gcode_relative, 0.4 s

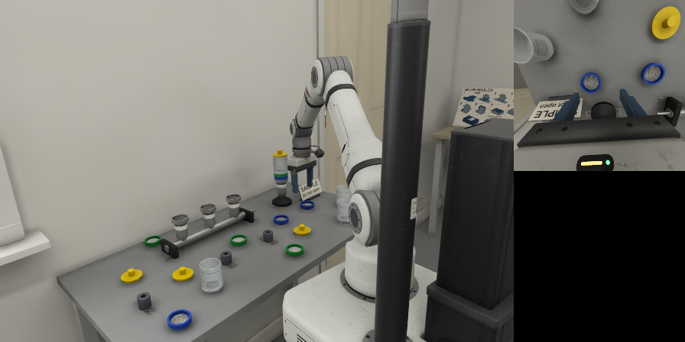R 609 -274 94, 0 0 -100, -15 99 1, 75. Base. Camera -382 613 585, 78 -54 -30, -58 -81 -6

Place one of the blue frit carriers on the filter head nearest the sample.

G91 G1 X0.6 Y-15.0 Z-31.7
